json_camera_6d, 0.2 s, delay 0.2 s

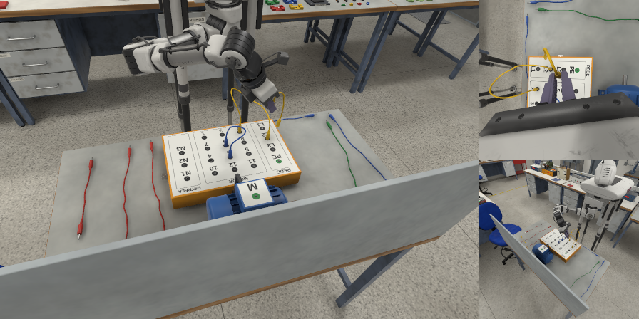R 87 -153 811, 41 41 82, 50 65 -57, 11. Base. Camera 746, 5 -67 -74
{"arm": {"position": [0.087, -0.153, 0.811], "rotation": [0.766, -0.640, -0.063, 0.498, 0.653, -0.571], "gripper": 0.011}, "base": [0.000, 0.000, 0.000]}

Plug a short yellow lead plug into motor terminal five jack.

{"arm": {"position": [0.031, -0.078, 0.869], "rotation": [0.763, -0.632, -0.133, 0.451, 0.669, -0.591], "gripper": 0.000}, "base": [0.000, 0.000, 0.000]}
